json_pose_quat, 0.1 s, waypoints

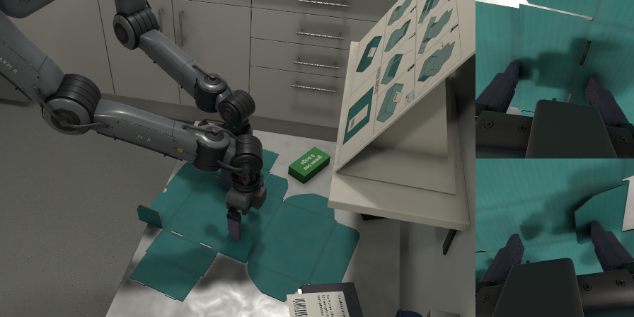R 520 -7 32, -1 3 -100, 1 -100 -3, 94. L 420 143 15, 0 0 -100, 2 -100 0, 94. Base. Camera 879 -753 990, -33 65 -68, 89 46 1
{"right": {"position": [0.520, -0.007, 0.032], "rotation": [0.015, -1.000, -0.007, 0.002], "gripper": 0.094}, "left": {"position": [0.420, 0.143, 0.015], "rotation": [0.000, -1.000, -0.009, -0.002], "gripper": 0.094}, "base": [0.000, 0.000, 0.000]}

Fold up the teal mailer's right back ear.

{"right": {"position": [0.504, -0.041, 0.053], "rotation": [0.024, -1.000, -0.008, 0.001]}, "left": {"position": [0.415, 0.143, 0.002], "rotation": [0.002, -1.000, -0.009, 0.001]}}
